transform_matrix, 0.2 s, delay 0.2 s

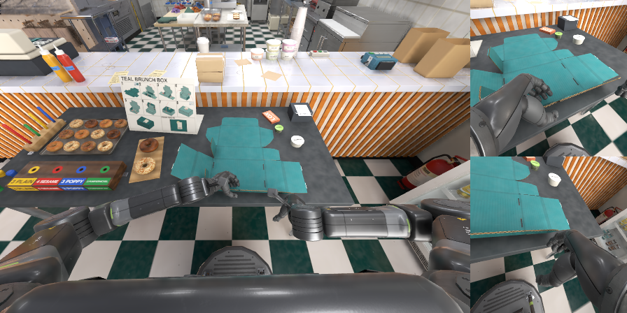R 278 -181 56, 5 27 -96, 76 -63 -14, 70, tips 15 4 124, 21 89 126, 4 89 125, -12 89 122, -28 91 108. L 365 -10 63, -12 -57 -82, -99 14 5, 34, tips 15 -21 124, 21 -71 125, 4 -71 125, -12 -72 122, -27 -74 109. Base. Head -1 51. Camera 68 -2 654, 62 -1 -78, -2 -100 0
right matrix: 0.643 0.764 0.048 0.278 0.729 -0.630 0.269 -0.181 0.236 -0.138 -0.962 0.056; gripper: 0.070; thumb: 0.015 0.004 0.124; index: 0.021 0.089 0.126; middle: 0.004 0.089 0.125; ring: -0.012 0.089 0.122; little: -0.028 0.091 0.108
left matrix: -0.085 -0.989 -0.125 0.365 -0.813 0.141 -0.566 -0.010 0.577 0.053 -0.815 0.063; gripper: 0.034; thumb: 0.015 -0.021 0.124; index: 0.021 -0.071 0.125; middle: 0.004 -0.071 0.125; ring: -0.012 -0.072 0.122; little: -0.027 -0.074 0.109
base: 0.000 0.000 0.000
head: -0.021 0.893

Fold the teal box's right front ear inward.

right matrix: 0.643 0.765 0.048 0.277 0.729 -0.630 0.270 -0.181 0.237 -0.138 -0.962 0.056; index: 0.021 0.089 0.125; middle: 0.004 0.090 0.126; little: -0.027 0.091 0.109
left matrix: -0.084 -0.989 -0.125 0.369 -0.812 0.141 -0.567 -0.010 0.578 0.054 -0.814 0.063; gripper: 0.022; thumb: 0.015 -0.026 0.124; index: 0.021 -0.063 0.125; middle: 0.004 -0.062 0.125; ring: -0.012 -0.063 0.122; little: -0.028 -0.067 0.109
head: -0.019 0.893
